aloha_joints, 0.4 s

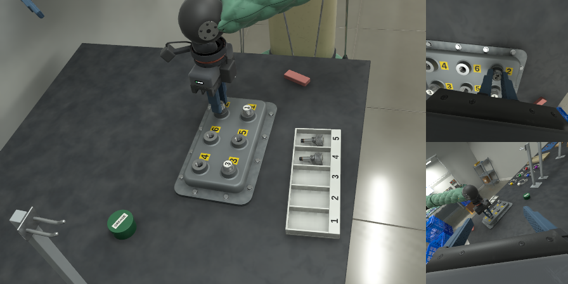R joints 18 23 2 103 -96 71 -34, 814 -272 285, 47 84 -27, 80 -54 -27, 110. L joints 63 25 -81 80 -114 82 -39, 846 59 66, 0 0 -100, -100 6 0, 19. Torso joints 837. Camera 1468 388 718, -58 -34 -74, -35 92 -15
[1.095, 0.442, -1.416, 1.395, -1.986, 1.436, -0.685, 0.17, 0.310, 0.410, 0.033, 1.794, -1.683, 1.238, -0.594, 1.00, 0.837]

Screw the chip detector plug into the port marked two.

[1.151, 0.445, -1.504, 1.389, -1.925, 1.387, -1.592, 0.00, 0.311, 0.410, 0.033, 1.794, -1.683, 1.238, -0.593, 1.00, 0.836]
